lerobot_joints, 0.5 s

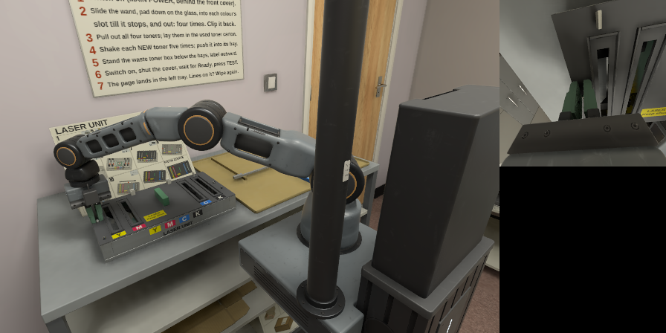R joints -48 62 46 0 72 46, 481 461 73, 0 0 -100, 2 -100 0, 8. Torso joints 496. Base. Camera -308 491 495, 75 -52 -40, -59 -81 -4
{"j1.pos": -47.5, "j2.pos": 61.5, "j3.pos": 45.9, "j4.pos": 0.2, "j5.pos": 72.4, "j6.pos": 46.3, "grip.pos": 8, "t1.pos": 495.8, "forward.pos": 0.0, "left.pos": 0.0, "turn_left.pos": 0.0}

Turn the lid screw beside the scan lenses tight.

{"j1.pos": -48.2, "j2.pos": 63.5, "j3.pos": 42.2, "j4.pos": -0.1, "j5.pos": 73.9, "j6.pos": 16.0, "grip.pos": 24, "t1.pos": 495.8, "forward.pos": 0.0, "left.pos": 0.0, "turn_left.pos": 0.0}
